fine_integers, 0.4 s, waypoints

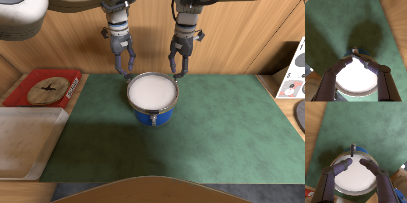R 483 -94 208, 0 0 -100, -90 -44 0, 17, tips 0 -17 146, 0 16 146. L 500 104 206, 0 0 -100, 86 -51 0, 16, tips 0 17 146, 0 -16 146. Base. Head 0 53. Camera 100 0 527, 59 0 -80, 0 -100 0
48272,-9420,20774,-26654,16585,-25,1702,0,-1740,14595,0,1622,14645,50018,10443,20563,-27264,-15564,6,1647,0,1671,14617,0,-1636,14635,0,0,0,17,9302

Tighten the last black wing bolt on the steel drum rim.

40996,-5495,20636,-28828,12369,-83,1688,0,-1744,14591,0,1557,14668,49940,10442,20606,-17748,-25904,22,1662,0,1617,14587,0,-1592,14662,14,-5,1,44,9295
